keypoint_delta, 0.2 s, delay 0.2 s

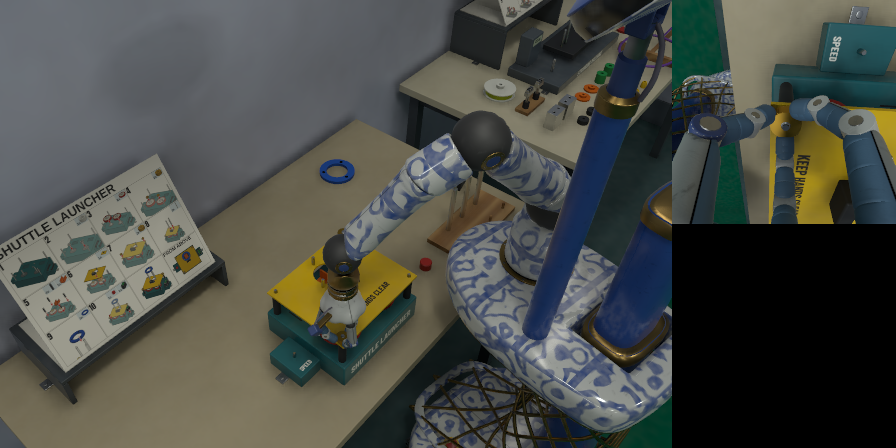R 14 1122 808, 1 100 -1, -38 1 92, 21, tips 0 -17 146, 18 4 145, -17 11 146. Base. Camera 2022, 0 70 71, 100 0 0

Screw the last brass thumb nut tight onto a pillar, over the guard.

R501499500496499513503499486t500502499i496502499m501498499 B500500500
